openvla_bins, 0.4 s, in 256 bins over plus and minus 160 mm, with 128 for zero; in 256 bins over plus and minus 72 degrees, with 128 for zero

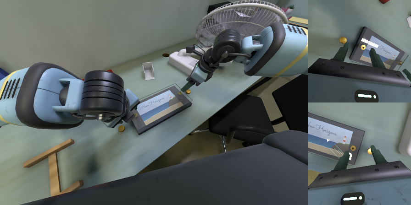R 154 -87 487, -28 38 88, 49 -74 47, 64. L -102 43 393, -4 27 96, 69 -69 22, 64. Base. Camera 1185, 0 -59 -81

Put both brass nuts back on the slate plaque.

144 120 137 126 118 74 133 111 140 123 108 123 109 133 128 128 128
